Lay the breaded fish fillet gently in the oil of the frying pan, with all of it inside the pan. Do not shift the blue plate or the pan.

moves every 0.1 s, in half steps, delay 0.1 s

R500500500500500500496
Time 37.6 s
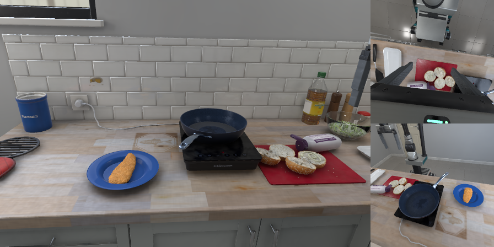C523 R630552401500600500400500493128e648494316

R486504497502498500500
R462508493508496500491
R425516483514490501500
R391524476520486503489
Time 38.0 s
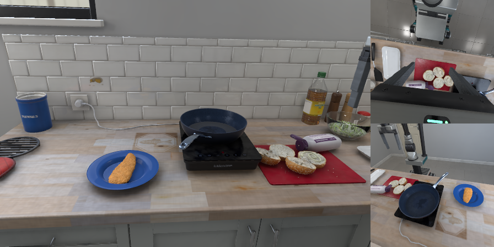C523 R626553400500600503400500491115e648494315

R361532471526482505500
R341536466530480505489
R329536464532478507500
R325536462532478509490
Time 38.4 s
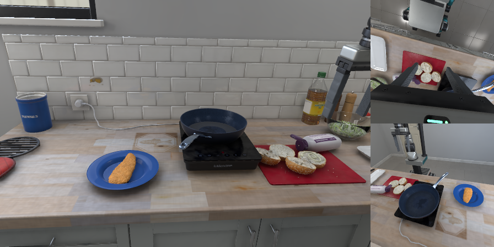C523 R598559394496598520402501479093e648494306

R325536462532476511500
R323536462532476511489
R321536461532476511500
R321538461532478513490
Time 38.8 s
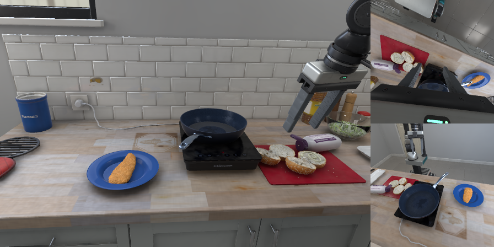C523 R571565388489593535406501467072e647494306

R321536461531478515500
R319534459531476517489
R319534459529476517500
R319536461529476519492
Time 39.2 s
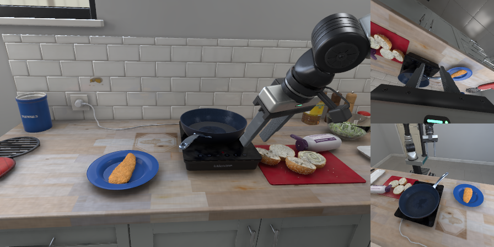C523 R540571381476583550411501455051e639495314

R323540470529478519500
R329548478529478521495
R338556494527482521500
R349566513527484521500
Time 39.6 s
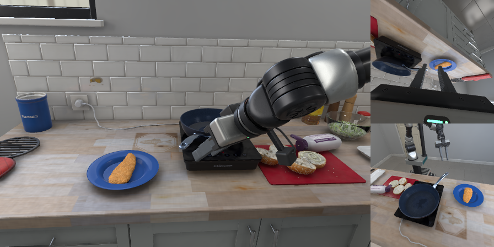C523 R509578376461571559417501444038e623499325

R371576533527488521500
R392582552525492519500
R413586569523496519500
R427588579521498517497
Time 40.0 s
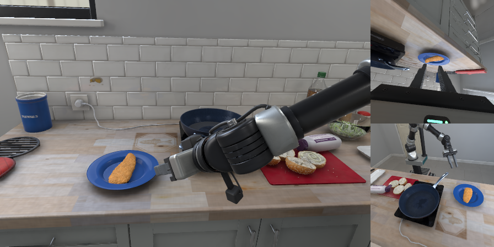C523 R487591381450557565421500439038e603510331

R435586582519498517497
R441580580517498515500
R447566576514500511500
R453554570512500508500
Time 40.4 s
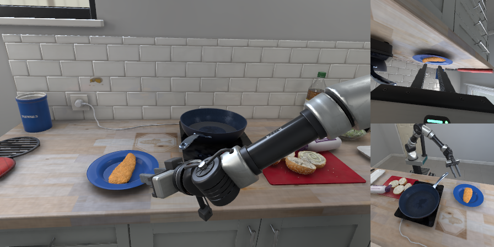C523 R475606394444545570422500438035e589523336

R460540563
R466532555506500504500
R476520543
R487512524504500502500
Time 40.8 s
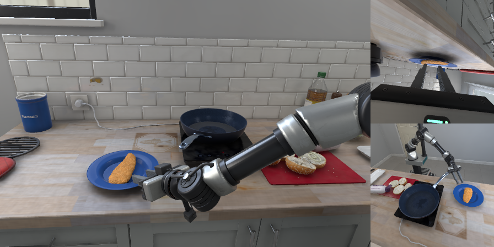C523 R468613404443540572422500438035e581535341

R496504510
hold
hold
R498500504498500500504
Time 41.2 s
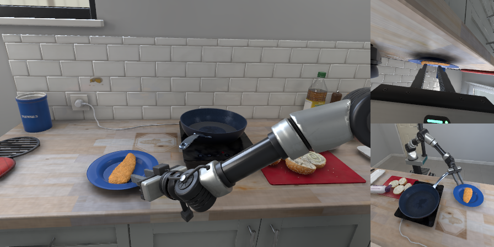C523 R467614406443539572422500438035e579538342

R488498512492502502500
R475494523486502503504
R465494531482504503500
R461494535478504503504
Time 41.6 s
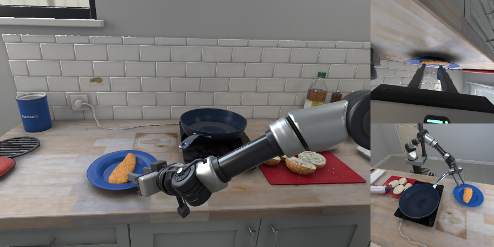C523 R464614408443542571421496439043e579539343

R457500534478504503500
R459502535478504505500
R465512531482502503500
R473520523486502503500
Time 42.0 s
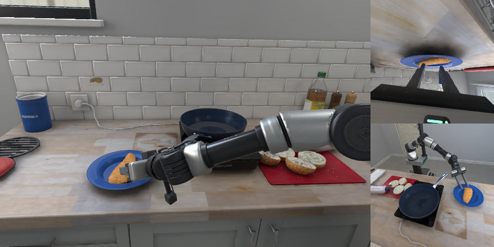C523 R457614414444550566419486442047e577546347

R483526515
R492530506496500502503
R498526502
R500520500500500500500
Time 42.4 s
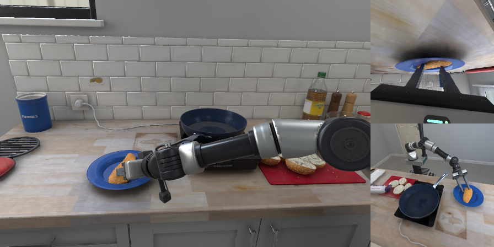C523 R454619417444553564419483444050e575554350

R500520500
R500520500
R500518500
hold
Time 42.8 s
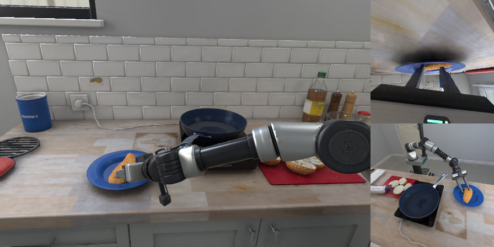C523 R454620417444552564419482444050e575555350

hold
R500524500500500494500
R500528500502500492497
R500534500504500490497
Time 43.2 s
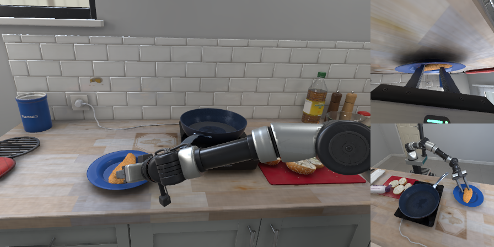C523 R454620417445552565419484444050e574555349

R498536498504500490500
R496536496502496492500
R494536494498494494506
R494534492498492494500
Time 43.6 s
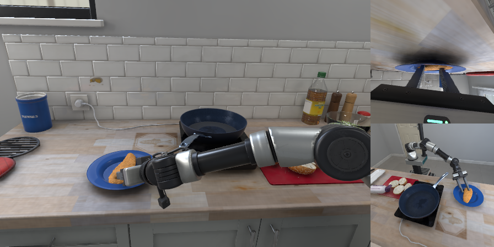C523 R454621417446551567419489443048e573557348

R496536494496492494507
R494534492496492496500
R493534486492492498507
R491532484490492500500
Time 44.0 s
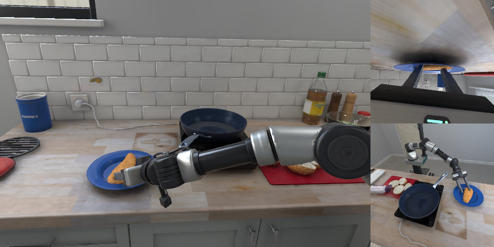C523 R453620417444550566421490440063e573557348

R493530484488492504508
R491528484486492505500
R493528484486492505509
R493530486488492502500
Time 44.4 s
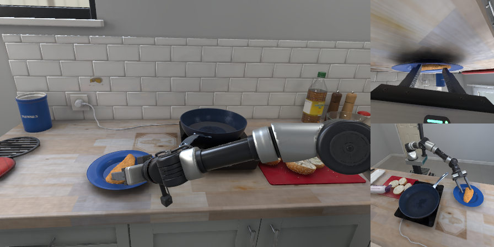C523 R452620416440550562423484438075e575554350

R496532488
hold
hold
R496512494496500500500
R498494498498504500500
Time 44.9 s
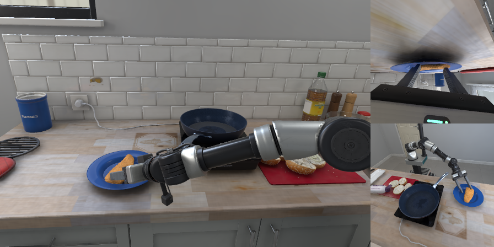C523 R452620416439550561424483438075e575554350

R502480498502508500500
R506470496504510498476
R520470501508512498500
R530480501508514496460
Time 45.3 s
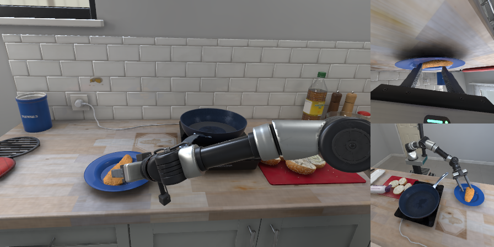C523 R453616415442549565421485441055e575553348

R540494501506514494470
R540500501504512494482
R530514501500504494500
R514524503496496492500
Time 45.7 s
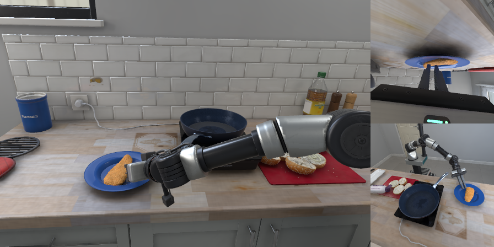C523 R459615416449549571416489447013e575549346

R504528504494492492500
R498530504494490494500
R496528504494490496500
R496526502496492496500
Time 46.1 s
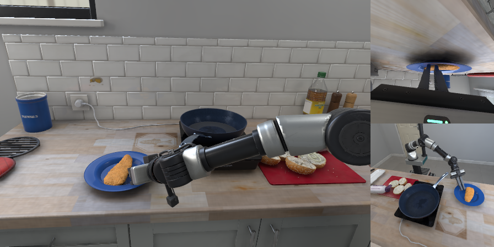C523 R460620416448553567418491443013e576549347

R498526502
R498526500
R498526498500496498500
R494526494500494496508
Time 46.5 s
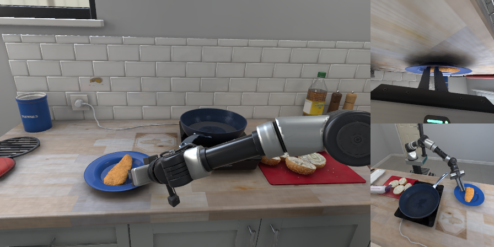C523 R460621417446553566420492441013e576550349

R494526492498494494500
R492528490498494494510
R494528490498494494500
R492528490498494496507
